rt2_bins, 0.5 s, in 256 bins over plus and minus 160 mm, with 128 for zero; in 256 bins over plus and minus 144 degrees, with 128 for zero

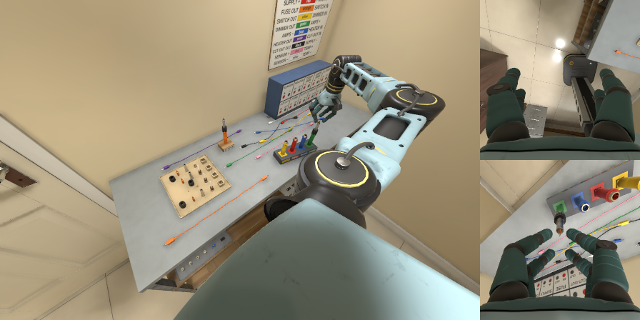R 202 -771 191, 6 -7 -100, 76 65 0, 19, tips 18 -18 131, 19 17 130, -19 16 130, -19 -16 130. L 390 268 328, 0 0 -100, 0 -100 0, 112, tips 19 66 131, 19 -66 131, -19 -66 131, -19 66 131. Base. Head -52 50. Camera 100 -62 620, 40 -51 -76, -78 -62 0

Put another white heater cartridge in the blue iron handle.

0 159 181 145 127 128 133 203 128 128 128 128 128 128 128 128 128 128 128 128 128 128 128 128 128 128 0 128 128 128 128 128 128 128 128 128 128 128 128 128 128 128 128 128
